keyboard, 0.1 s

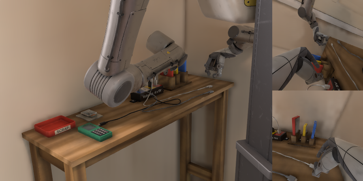R 323 397 1368, -32 94 -13, -49 -5 87, 7, tips 17 34 122, 19 67 124, 7 47 80, -11 44 71. L 123 335 1261, -20 79 58, -74 27 -61, 9, tips 16 -33 134, 16 -69 136, 7 -47 80, -11 -43 72. Base. Camera 449, -1 31 95, 100 4 0

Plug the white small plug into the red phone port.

R> x1 L> d8 r2 s4 i2 e1 l3
